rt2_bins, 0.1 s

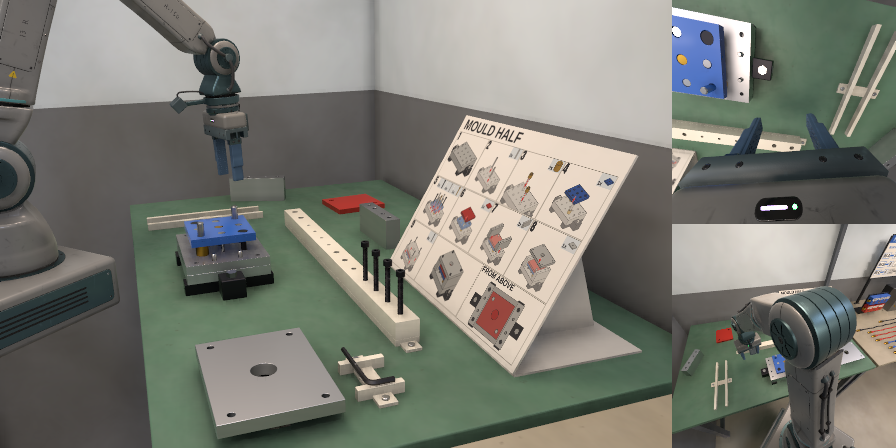R 443 -165 999, 4 -2 -100, 44 90 0, 63. Base. Camera -533 -1006 1263, 82 50 -29, 51 -86 -3

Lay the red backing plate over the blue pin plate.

0 146 125 124 125 125 126 68 128 128 128
